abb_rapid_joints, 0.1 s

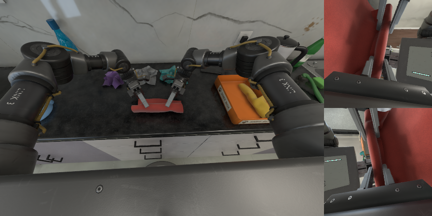R joints 91 15 -114 75 -54 75 91, 435 -49 74, -79 50 -36, 41 -1 -91, 26. L joints 91 15 -115 73 -56 77 88, 437 56 74, -79 -50 -35, -41 0 91, 26. Torso joints 684. Base. Head -3 56. Camera 121 -4 517, 56 -3 -83, -5 -100 0
T_ROB_R: MoveAbsJ [90.7,15.0,-114.4,74.8,-53.9,75.4,91.3], vmax, fine, tool0;
T_ROB_R: g_MoveTo 26.1;
T_ROB_L: MoveAbsJ [90.9,14.7,-115.1,73.5,-56.4,76.9,87.8], vmax, fine, tool0;
T_ROB_L: g_MoveTo 26.1;
Set_torso [683.7];
Set_base [0.0,0.0,0.0];
Set_head [-3.1,56.1];

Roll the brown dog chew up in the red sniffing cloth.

T_ROB_R: MoveAbsJ [91.0,13.4,-116.8,71.8,-52.8,77.4,89.6], vmax, fine, tool0;
T_ROB_R: g_MoveTo 22.5;
T_ROB_L: MoveAbsJ [91.3,13.2,-117.4,71.1,-55.7,77.9,86.6], vmax, fine, tool0;
T_ROB_L: g_MoveTo 22.3;
